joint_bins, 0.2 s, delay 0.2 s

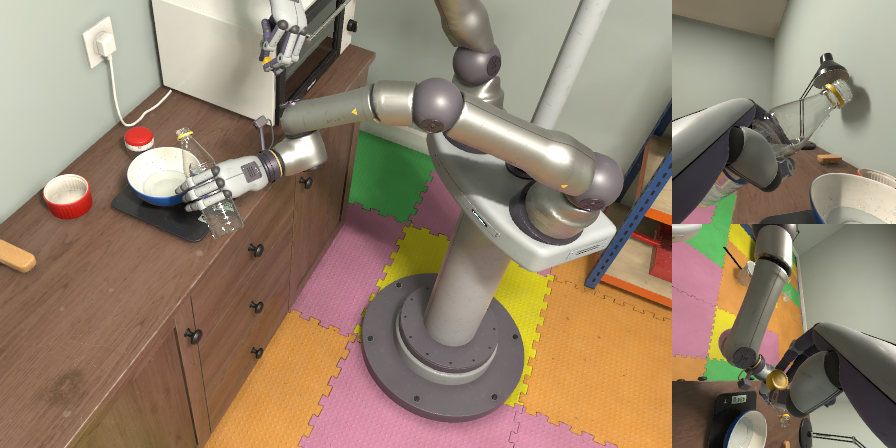R joints -13 25 63 17 72 -97, 557 -161 319, 43 4 -90, -11 99 -1, 21, tips 17 31 137, 24 71 138, 5 65 138, -11 28 71. L joints -32 71 63 52 -59 -14, 758 -69 126, 83 -25 -50, -53 -62 -58, 5, tips 17 -41 133, 24 -67 135, 5 -58 134, -13 -66 133. Camera 908 775 997, -33 -58 -75, -91 41 9

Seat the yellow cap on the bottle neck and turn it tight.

128 128 128 128 128 128 13 128 128 128 128 128 128 128 128 128 128 128 128 119 120 140 133 123 156 1 128 128 128 128 128 128 128 128 128 128 128 128
